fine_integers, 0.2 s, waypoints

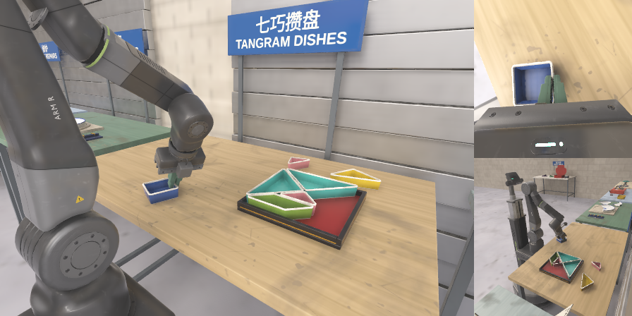R 337 66 30, 12 51 -85, 93 -36 -8, 3. Base. Camera -52 -435 320, 76 56 -34, 60 -80 0
33672,6570,2954,-22593,-15038,-5586,333,0,0,0

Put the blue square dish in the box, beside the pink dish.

33685,6570,4236,-22594,-15053,-5605,27,-3,4,0
